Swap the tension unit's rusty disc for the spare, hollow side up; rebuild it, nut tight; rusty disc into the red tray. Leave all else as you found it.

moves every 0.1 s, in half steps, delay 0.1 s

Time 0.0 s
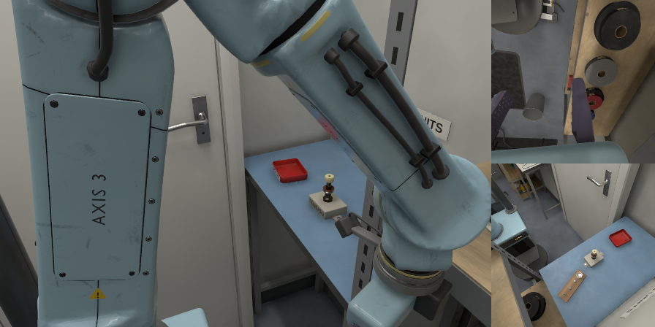C529 R544606323501600508575494566072e486499307

hold
R495504507
R485512519500500500494
R471524537
R461534556498500501496
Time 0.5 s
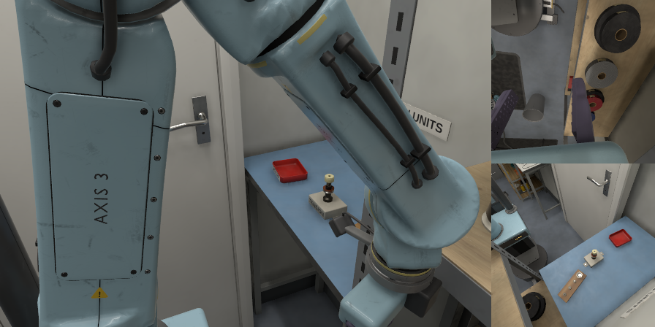C529 R542608326501600508575494566066e486499307

R452540569
R447542576497500499496
R447542581497500499500
R449540586498500501496
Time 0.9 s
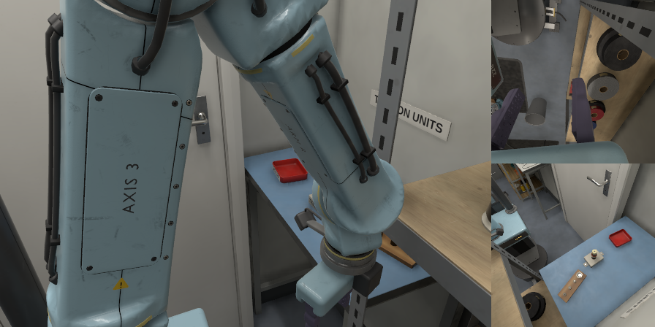C529 R531617341501600506575495566058e489500312

R455536588498500501500
R459532592498500501496
R469526594498500501500
R475524598498500501496
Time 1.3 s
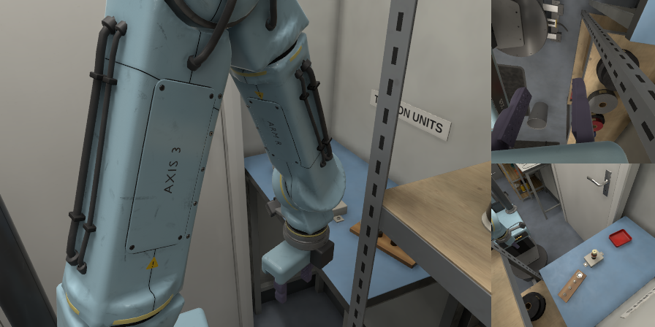C529 R522624361501600504575497566050e493503325

R487520603498516501500
R498514602498540501495
R507508604499564503500
R517504601499582503500
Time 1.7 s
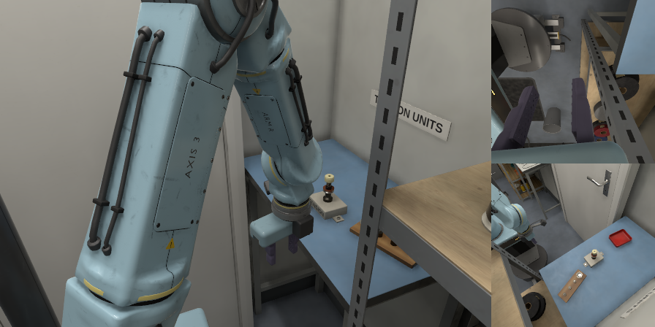C529 R519628383500600502587498549040e494509342

R530500599498590501500
R536496598498588501493
R543494595498582501500e500544563
R549492592500576500500
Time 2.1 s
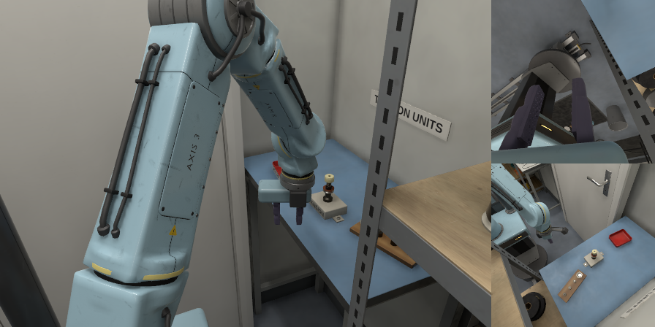C529 R526628405500600501599500486033e491517358

R553490587500570500500
R553490583500564500500
R547492566500550500500e497550553
R534494546500534500500e490542543
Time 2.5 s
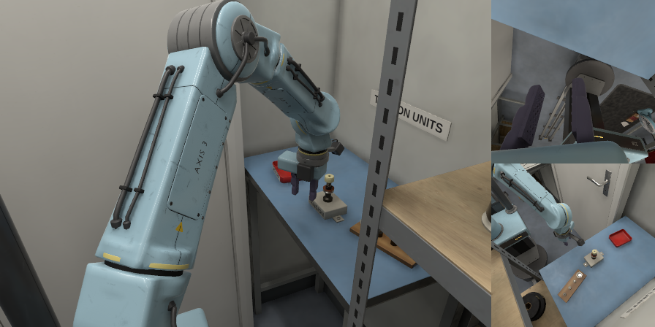C529 R537626424500600500579500439033e492528371

R517496525500518500500e490526525
R509498509
hold
hold
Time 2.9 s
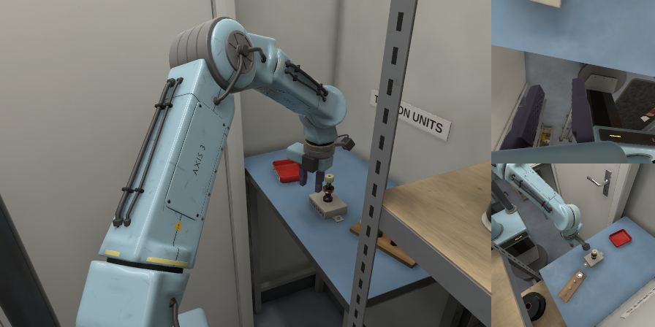C529 R540625429500600500571500430033e490535378

hold
R502500499500502500500
R506500499500504500500
R514502502500508500500
R524502504498514501500e502520517
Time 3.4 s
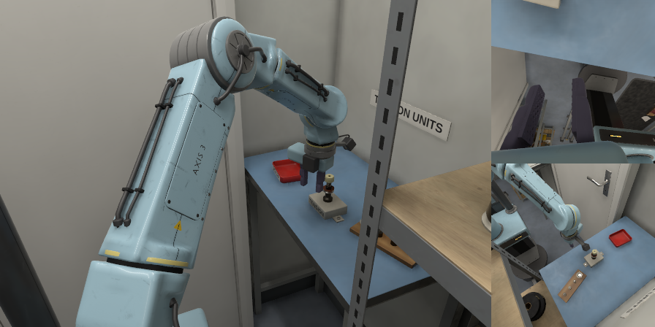C529 R541625429500600500570500429033e491535378

R533502503498518501500e500528522
R537502506498520501500e504534525
R540500509498524501500e505540527
R541498515500526500500e504546530
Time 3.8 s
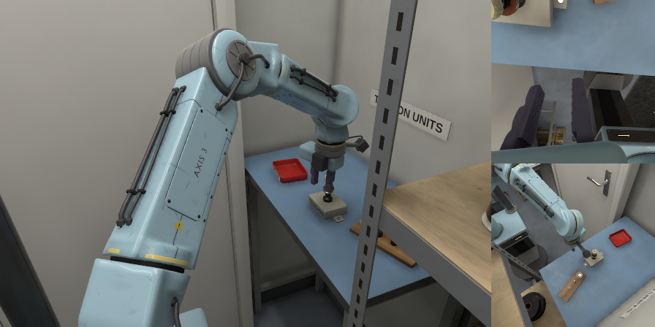C529 R547625430499600499561500421033e492540382

R539496520500524500500e505552531
R537494524502522499500e505554531
R528494529501520497500e501554529
R520492535501518497500e500556527
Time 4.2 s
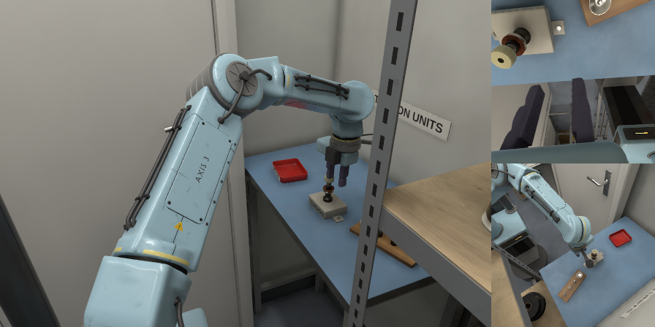C529 R556624434499600499545500411033e493551388

R509494540502514499500e500558527
R499496538502510499500e496552524
R492500538502506499500e496548520
R488502535502504499500e495544516
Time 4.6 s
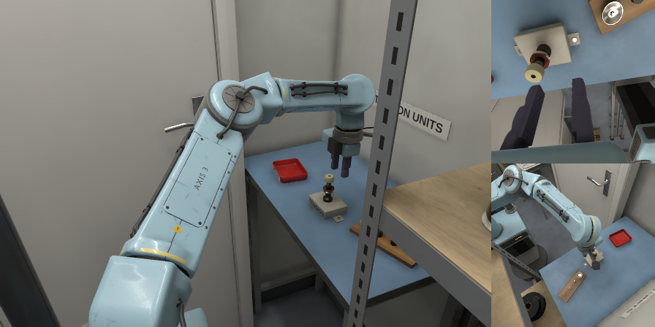C529 R558623442500600500535500406033e493563394

R485504532e496538513
R483504529e496530511
R486504521498500501500e498524505
R490504512e500516504
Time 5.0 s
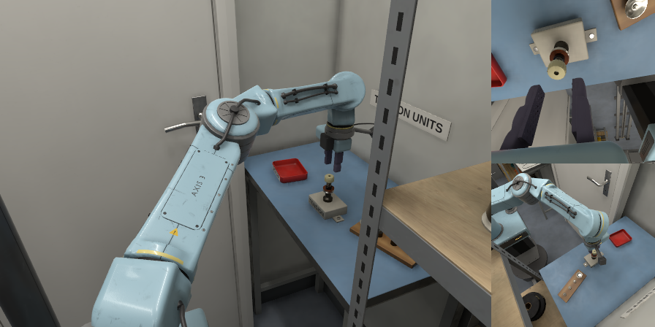C529 R555623449500600501533501406033e492572397

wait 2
R500500500
hold
R500502500
R502512499500502500500
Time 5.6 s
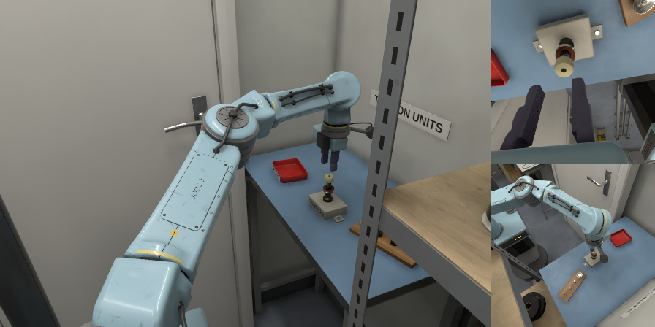C529 R553624451500600500533500406033e492574398

R503524496500504500500
R503532496500506500500
R501532497500506500500
R500524500
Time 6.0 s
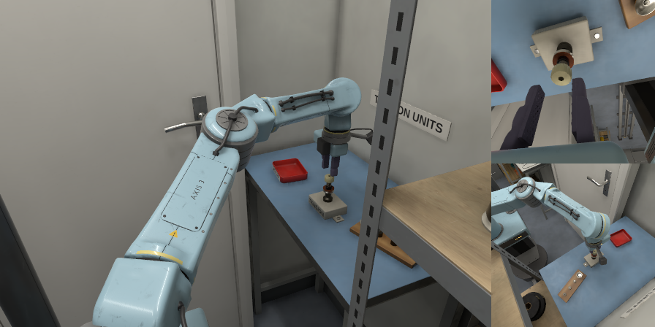C529 R554628450500600500530500405033e491576398

R498520501
R499518503
R501514502
R501508502
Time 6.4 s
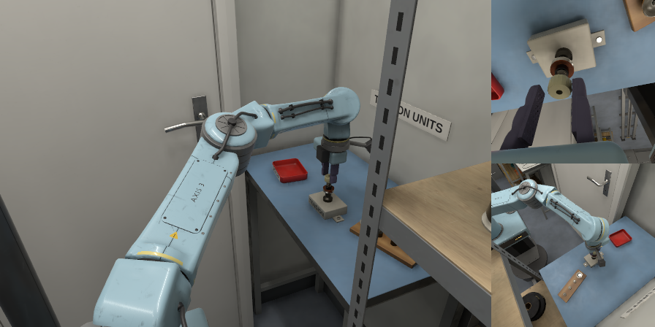C529 R554633451500600500529500404033e491579399

hold
hold
R500500500500500500466
hold
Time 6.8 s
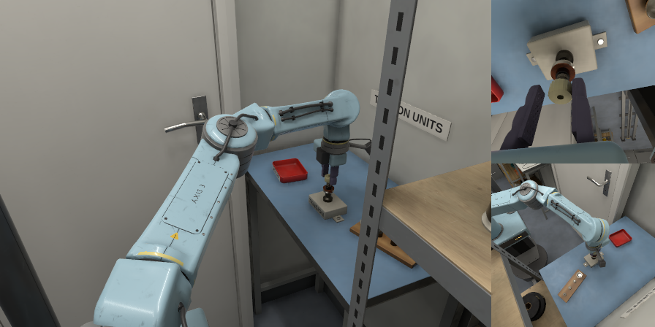C529 R554634451500600500529500404033e491579399

hold
hold
hold
hold
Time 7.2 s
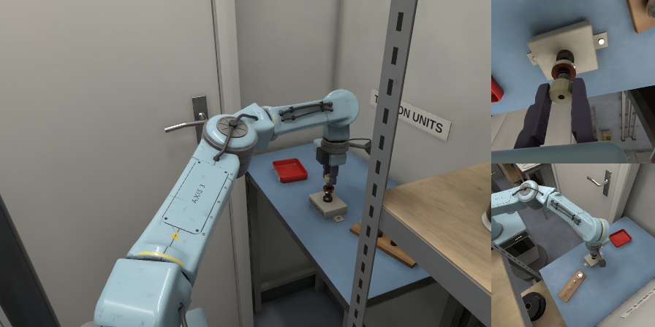C529 R554634451500600500529500404023e491579399

hold
hold
R502498499500472500500
R505498502500442500500
R506498504500414500500
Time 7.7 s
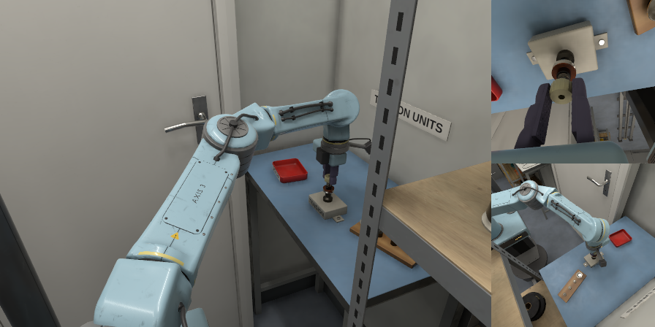C529 R554634451500600500537500407023e491579399

R507498505502396499500
R505498506502392499500
R505498509501390502500
R502498508501388502500
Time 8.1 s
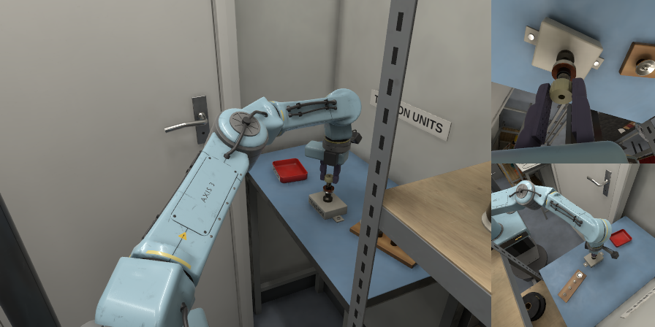C529 R555634453500600500589500454023e496576397

R500498509501388502500e519498493
R497498508501388502500
R495498507501390502500
R494498505501390502500
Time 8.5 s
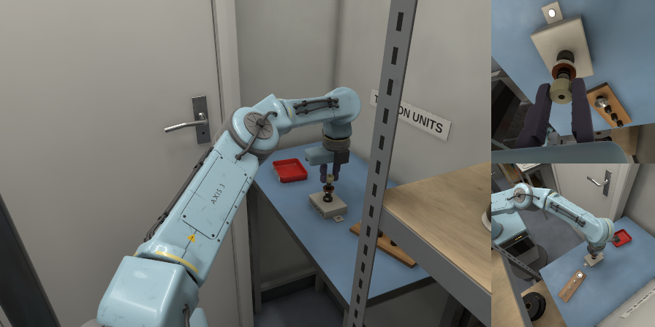C529 R555634455500600500593500537023e500575395

R492498506501390502500
R490498503500392500500
R492498502500394500500
R491498500500396500500
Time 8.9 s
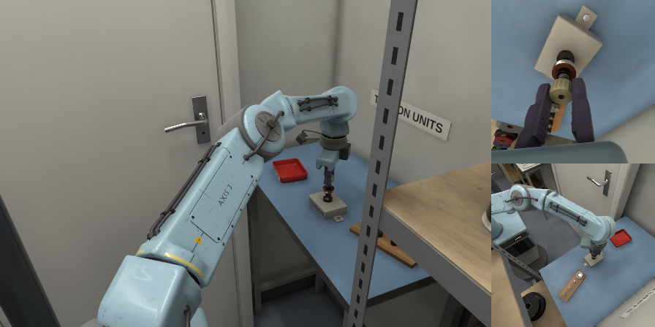C529 R554634457500600500535500594023e502573394

R490498498501396502500
R491498496501392502500e498480492
R492498493501390502500e495478491
R492498493502390499500
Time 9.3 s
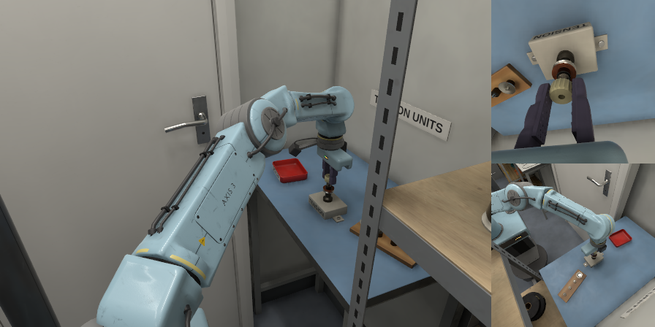C529 R552634456500600500457500590023e502569393

R494498492503390501500
R495498489501388502500
R497498490501390502500
R499498489501390502500
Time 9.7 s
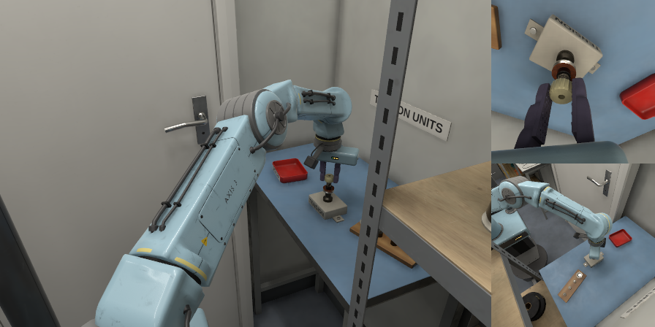C529 R550634454500600500404500529023e504564390

R502498490501388502500
R504498489501390502500
R504498491501388502500
R507498492501392502500e520492486
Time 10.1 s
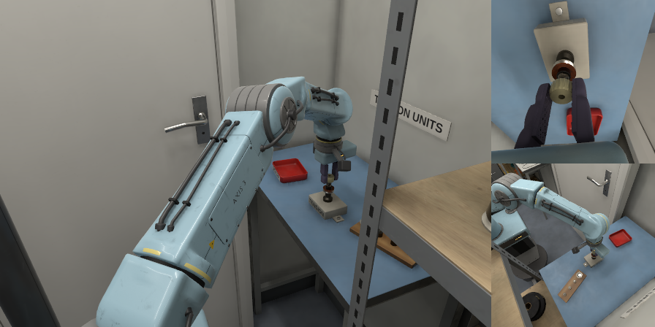C529 R551634452501600500415500448023e508560387

R508498494501394502500e519496488
R507498496501394502500
R508498498501394502500
R507498501501406502500
